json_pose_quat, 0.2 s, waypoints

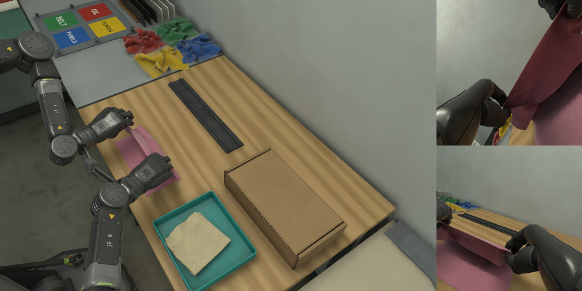R 465 -66 80, 34 49 -80, 90 6 42, 0, tips 16 47 121, 21 56 125, 4 55 124, -13 52 122, -28 54 110. L 465 129 81, 61 45 -65, -76 11 -64, 0, tips 9 -49 120, 18 -53 125, 4 -57 126, -13 -48 122, -27 -51 109. Base. Camera 298 -649 841, 36 55 -76, 84 -54 0
{"right": {"position": [0.465, -0.066, 0.080], "rotation": [0.029, -0.607, -0.729, -0.315], "gripper": 0.000, "thumb": [0.016, 0.047, 0.121], "index": [0.021, 0.056, 0.125], "middle": [0.004, 0.055, 0.124], "ring": [-0.013, 0.052, 0.122], "little": [-0.028, 0.054, 0.110]}, "left": {"position": [0.465, 0.129, 0.081], "rotation": [0.410, -0.662, 0.623, -0.076], "gripper": 0.000, "thumb": [0.009, -0.049, 0.120], "index": [0.018, -0.053, 0.125], "middle": [0.004, -0.057, 0.126], "ring": [-0.013, -0.048, 0.122], "little": [-0.027, -0.051, 0.109]}, "base": [0.000, 0.000, 0.000]}

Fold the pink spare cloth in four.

{"right": {"position": [0.454, -0.066, 0.071], "rotation": [0.011, -0.598, -0.728, -0.334], "thumb": [0.017, 0.058, 0.116], "index": [0.020, 0.045, 0.120], "middle": [0.004, 0.052, 0.123]}, "left": {"position": [0.453, 0.130, 0.072], "rotation": [0.416, -0.665, 0.615, -0.085], "thumb": [0.019, -0.070, 0.110], "index": [0.020, -0.036, 0.117], "middle": [0.005, -0.046, 0.121]}}
